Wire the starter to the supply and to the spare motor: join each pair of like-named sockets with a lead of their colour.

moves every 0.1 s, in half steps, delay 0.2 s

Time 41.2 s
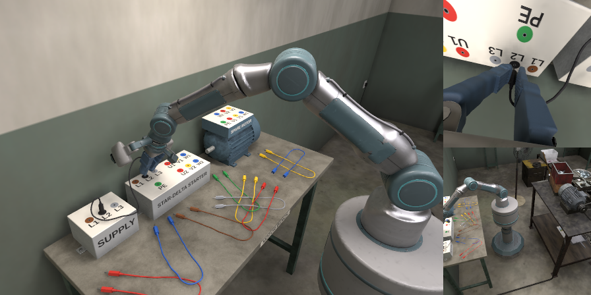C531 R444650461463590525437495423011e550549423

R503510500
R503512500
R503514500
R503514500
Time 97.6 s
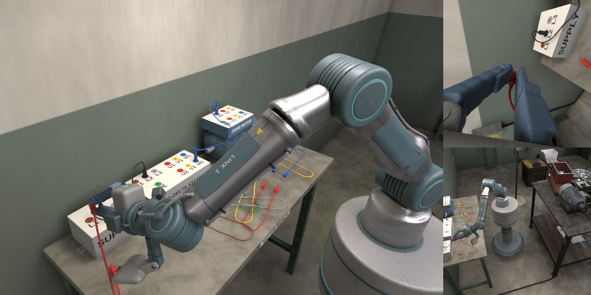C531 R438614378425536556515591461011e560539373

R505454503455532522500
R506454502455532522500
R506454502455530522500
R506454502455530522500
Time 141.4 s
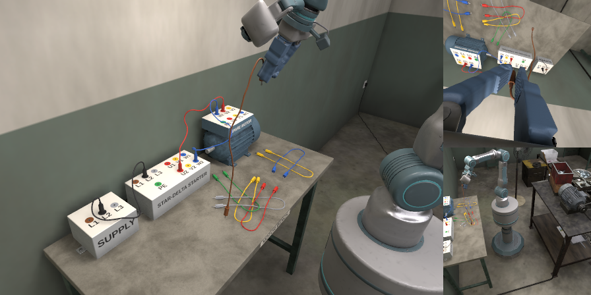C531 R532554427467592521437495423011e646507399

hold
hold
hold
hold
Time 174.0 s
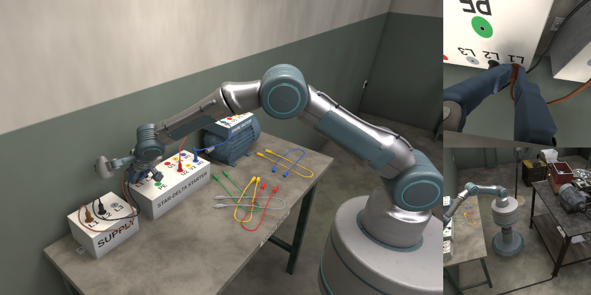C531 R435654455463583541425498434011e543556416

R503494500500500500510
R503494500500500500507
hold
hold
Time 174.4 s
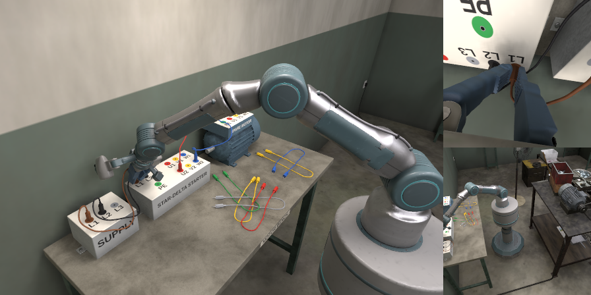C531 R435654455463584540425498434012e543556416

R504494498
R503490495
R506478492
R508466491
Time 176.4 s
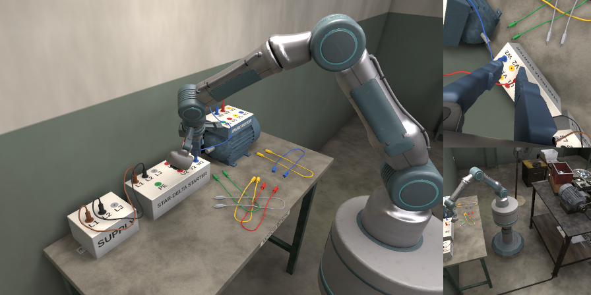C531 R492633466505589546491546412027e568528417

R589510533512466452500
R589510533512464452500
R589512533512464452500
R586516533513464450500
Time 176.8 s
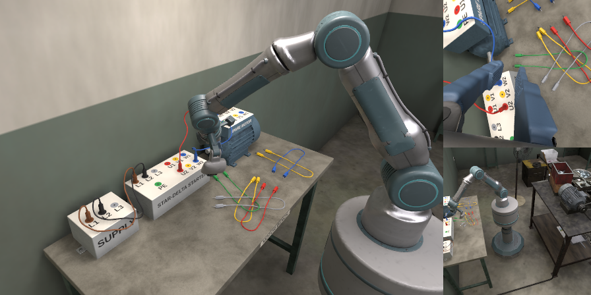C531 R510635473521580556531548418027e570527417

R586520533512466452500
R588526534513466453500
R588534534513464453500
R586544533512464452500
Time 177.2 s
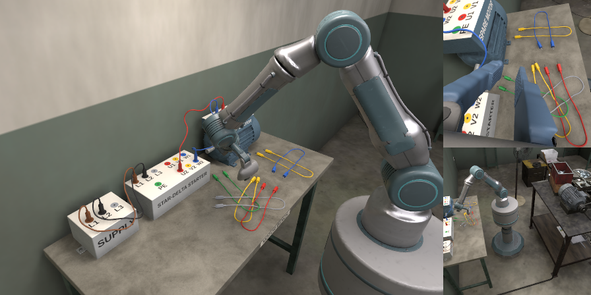C531 R528639480531566569567537435027e571527418

R580560532510466454500
R574582527510466454500
R555590519510472461500
R532584510506480475500
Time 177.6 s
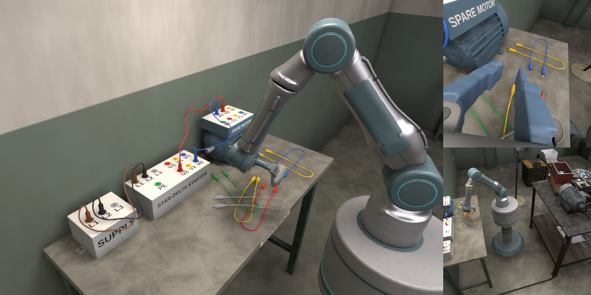C531 R546650487530549582590513459027e566531422

R515562503502490487500
R507540500501496496500
R503520500
R503506500
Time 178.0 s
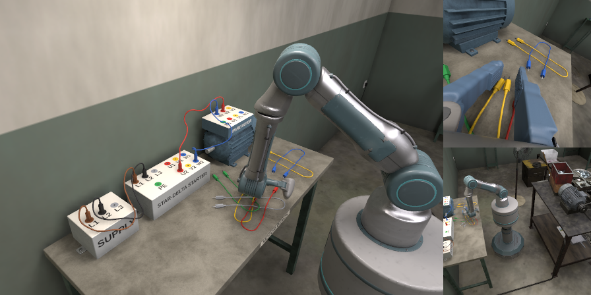C531 R551666489527540587596498471027e552547427

hold
hold
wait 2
R509502540503498500493
R513508572
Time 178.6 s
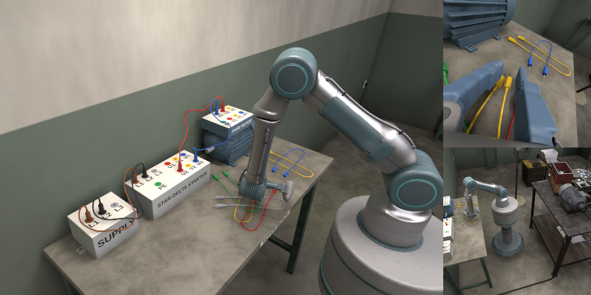C531 R551668489527541587596498472027e551549427

R512516560
R505518521
R501518498
R502518497
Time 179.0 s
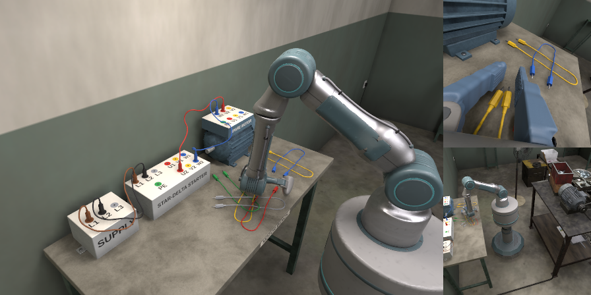C531 R553671500526540588596498472020e552552436

R503510492
R504504483
R499498470
R495498462
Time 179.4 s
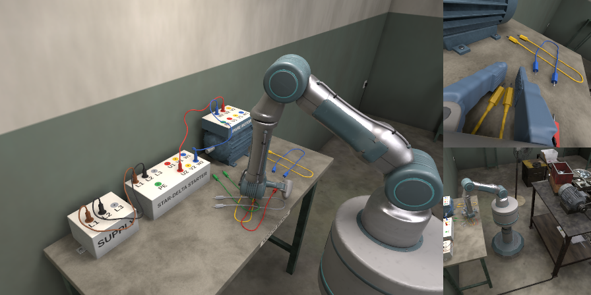C531 R553674499526539588596498472020e550556436

R493502461
R494506467
R497508481
hold
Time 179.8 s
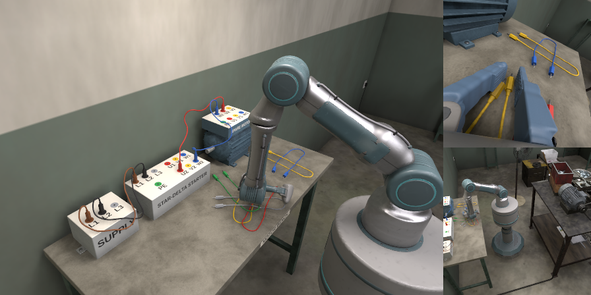C531 R552674493526539588596499472020e547555431

hold
hold
hold
R503502495500498497511
R503500495
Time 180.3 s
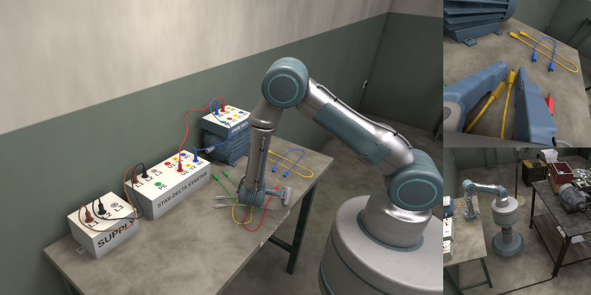C531 R551674491526539588596500472020e547556429

R501500496
hold
R503496500498500499500
hold
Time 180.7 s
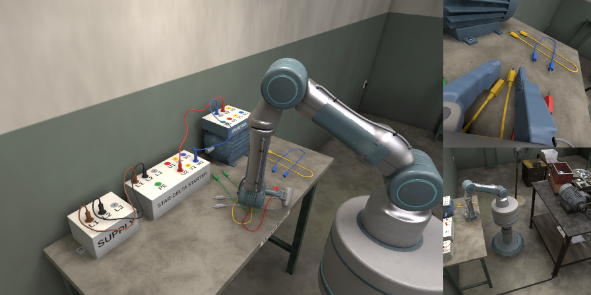C531 R551675490526539589596499473031e546556429

R503488500
R503482500
R503486500500500500489
hold
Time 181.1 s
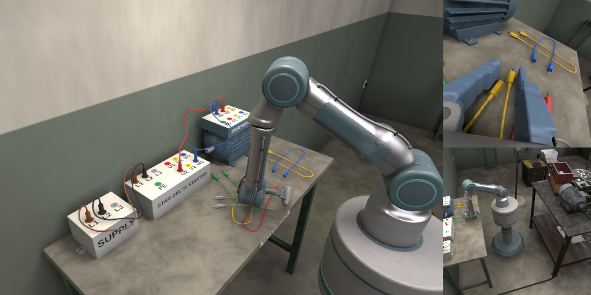C531 R551673490526539588596498473031e547555429

R502496501
hold
hold
hold
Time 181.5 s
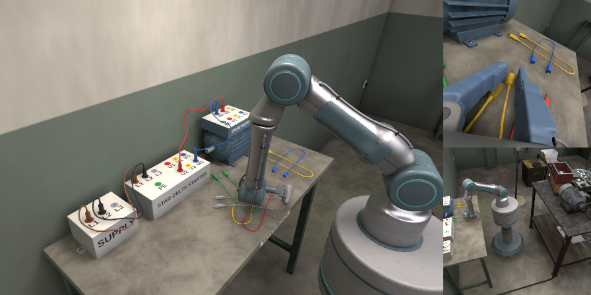C531 R551672490526539588596498473020e548554428

R503500500
R503502500
R501506498
R501510498
R503512500
R503514500
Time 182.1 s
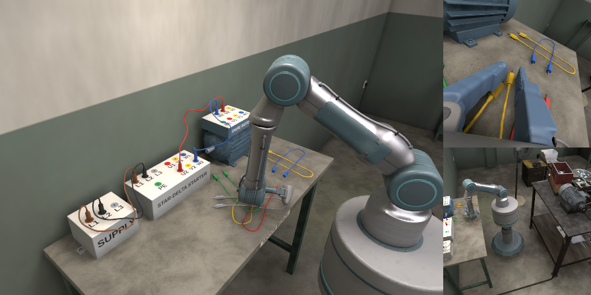C531 R551673490526539588596498472020e547554429

R501508498
hold
R504506498
hold
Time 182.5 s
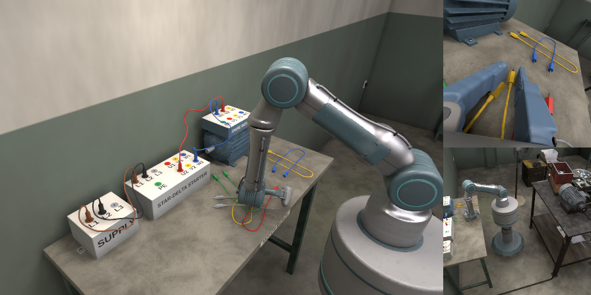C531 R551674490526539589596499472020e546556429

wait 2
R504502498
R503500495500500497480
R503498495
hold
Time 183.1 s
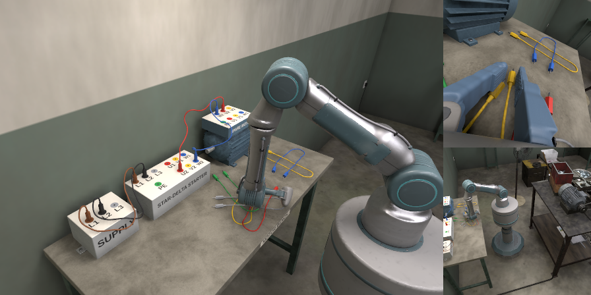C531 R551674490526539588596499472020e547556429

hold
hold
hold
hold
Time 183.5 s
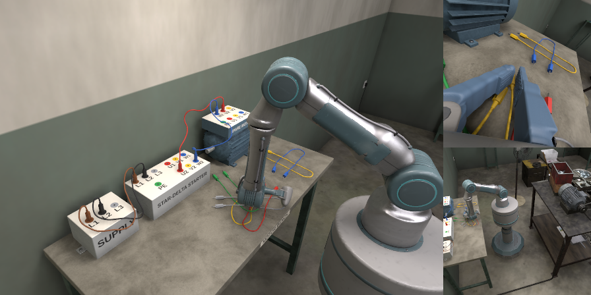C531 R550673490526538589596499472000e547555428

hold
R503498502
R504474501499502502500
R504442498498506506500
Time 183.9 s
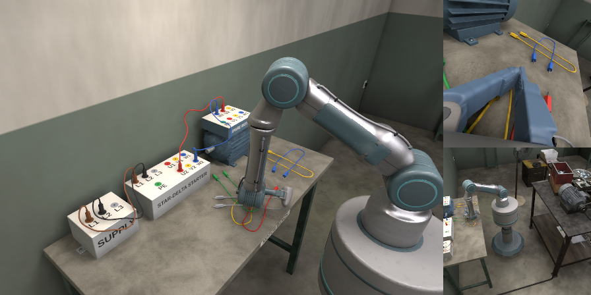C531 R551674489526539588596498472000e547555428

R500410486498520520500
R497394473499534533500
R493398461497540539500
R492408455497542542500
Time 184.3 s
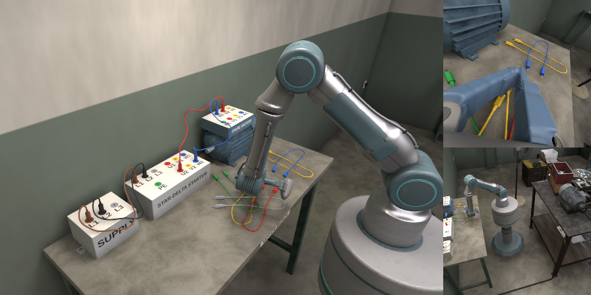C531 R551660488531543585593507463000e554545426

R490418454497542542500
R490424452497542539500
R490430452497544539500
R489432453497544542500
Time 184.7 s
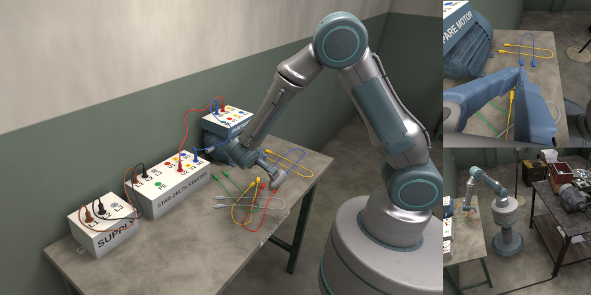C531 R549642478540555573571532437000e570527418

R489434456497542542500
R489434456496542541500
R491434457497542539500
R490434459497544539500
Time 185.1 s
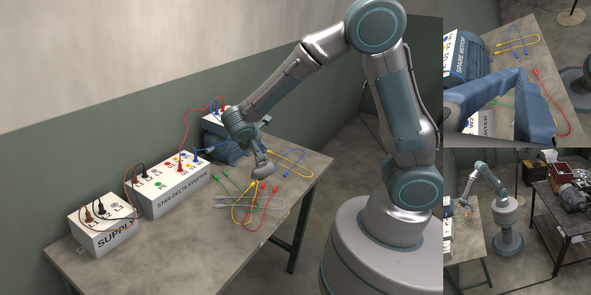C531 R546628468541569559536547420000e583518414

R490434462496542541500
R490432466496542541500
R491430467497542539500
R490430469497542539500
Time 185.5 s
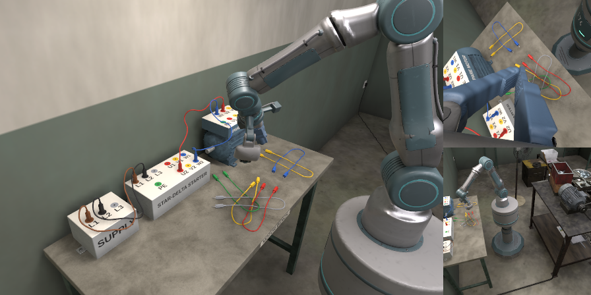C531 R543614460535582545495550413000e597512410

R491426472496542541500
R493424475497542542500
R493420478499540540500
R492416480497540539500
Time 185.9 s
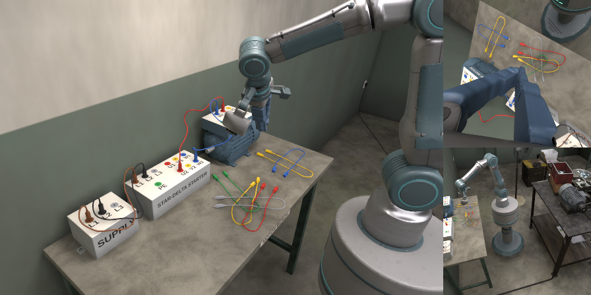C531 R540599453520592534454540421000e611508407

R493412485496542541500
R494406488496542541500
R497396491496540541500
R496392492497538539500
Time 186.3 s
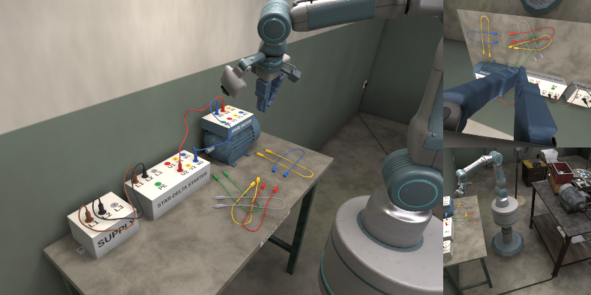C531 R538581450501596530422520440000e625506403

R498402496498530530500
R498418499499520519500
R500444500499510509500
R501468498
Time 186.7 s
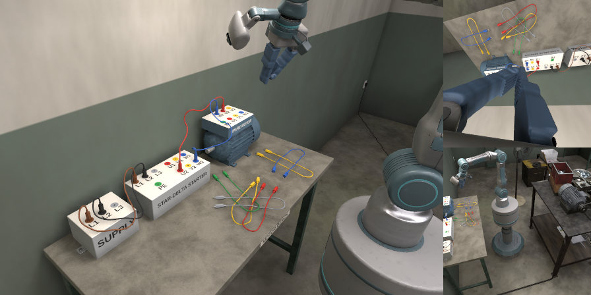C531 R537560448484594529408497462000e635506400

R503486500
hold
hold
hold
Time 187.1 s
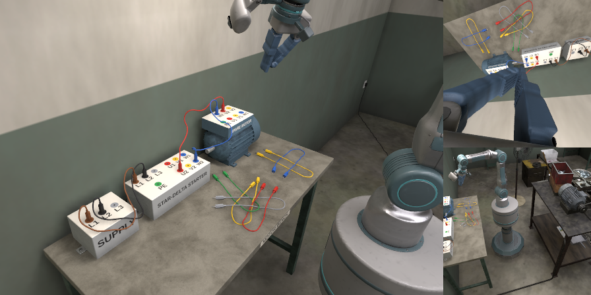C531 R537554448483594529407494464000e636506400

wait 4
R511492520501498498527
R518490544502494494500
R527514570501482481500
R532546583502470470500
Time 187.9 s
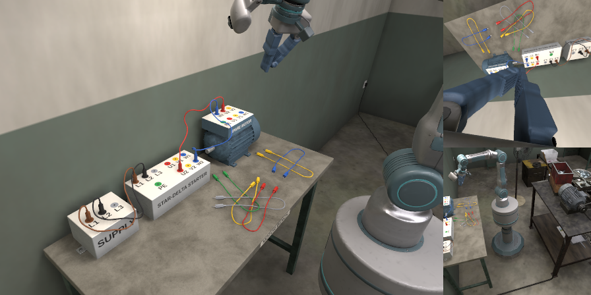C531 R537554450484594530407495464000e636506400

R532568581502464462500
R529576567501460460500
R527578553501460460500
R522578545503460461500
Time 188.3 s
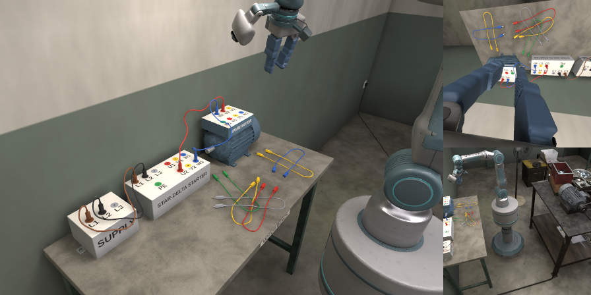C531 R543561466496596528416512446027e628506403

R521578539504460459500
R518576534503460458500
R515574527501460460500
R514574525501460460500
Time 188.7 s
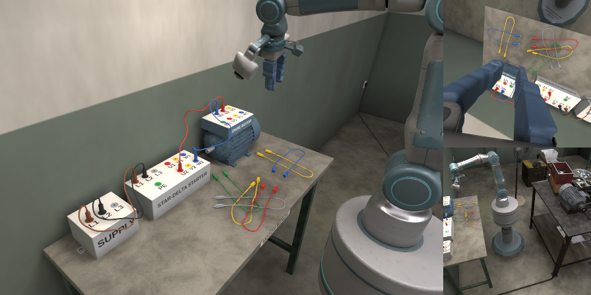C531 R548579477517594530444534425027e618507409

R514574522501460460500
R513574519500460461500
R511574515500460461500
R510572514502460462500
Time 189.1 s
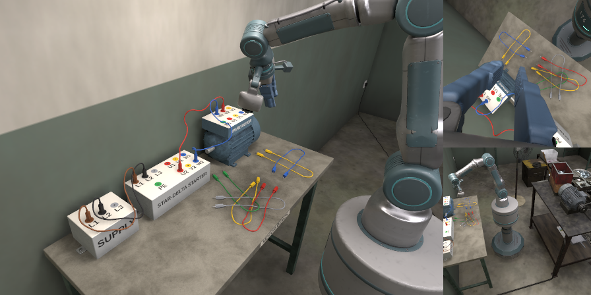C531 R551595483534586538481546413027e607509415

R508574513503460461500
R508574513501460460500
R506576512500460461500
R506578512500460461500
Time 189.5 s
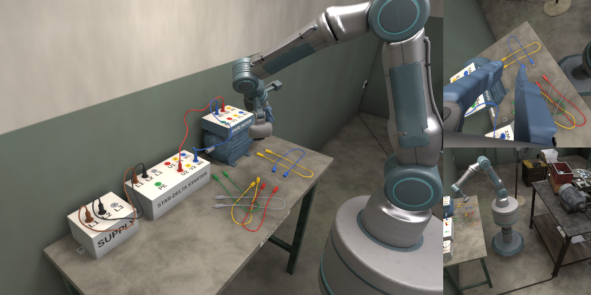C531 R552612486545574551522546414027e595513419

R506580509500458461500
R504584508500458461500
R504588505500460461500
R504594505500460461500
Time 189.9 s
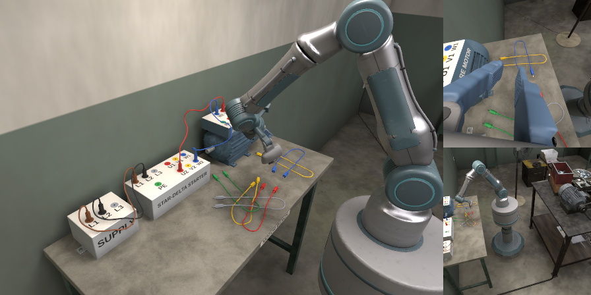C531 R553629489548559565559534426027e581521422

R501600506500460461500
R502604504501462464500
R503594502501472471500
R503576500500480483500
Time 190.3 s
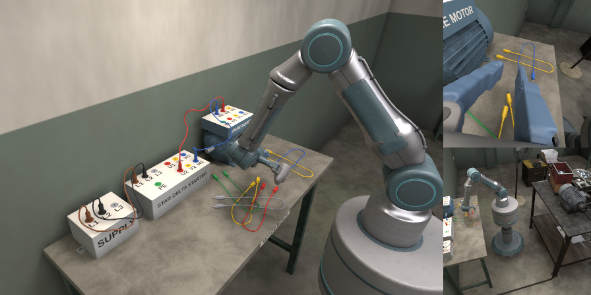C531 R553649490542545579585512448027e563534426

R503550500500490493500
R503528500
R503510500
hold
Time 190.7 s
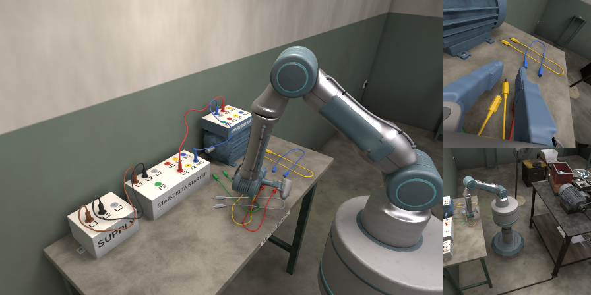C531 R553667491535539585593498463027e551550429

hold
hold
hold
hold
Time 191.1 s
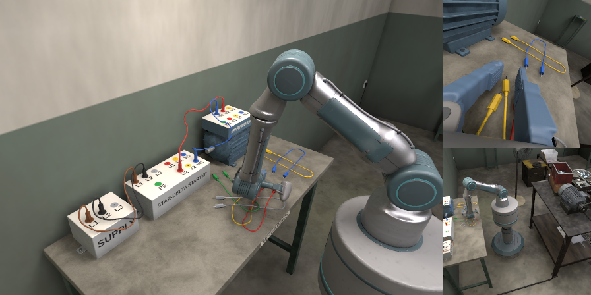C531 R553668491535539585593498462027e550551429

hold
R502498501
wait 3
R500512500500498500496
R500526503
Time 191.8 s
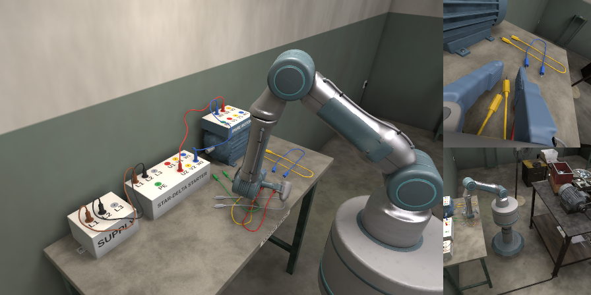C531 R553668491535539585593498462027e550551429

R500528503500498500500
R502520501
R503514500
R501510498
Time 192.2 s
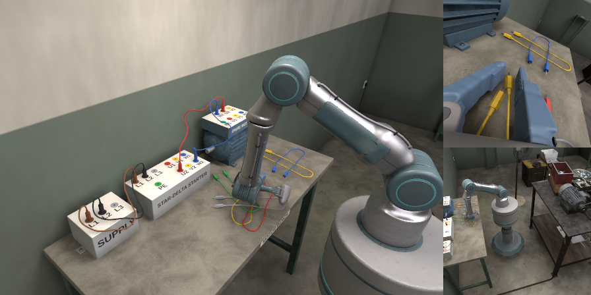C531 R552673492534539585593498464023e548555430

hold
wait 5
R501500498499500502477
hold
hold
